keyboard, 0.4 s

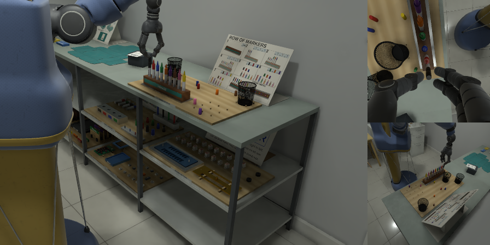R -152 476 1818, -6 100 1, -86 -4 -50, 21, tips 0 -22 176, 15 22 178, -15 21 178. Base. Camera 1462, 2 43 90, 100 -4 0

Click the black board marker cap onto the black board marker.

> a4 r9 s1 k1 l3
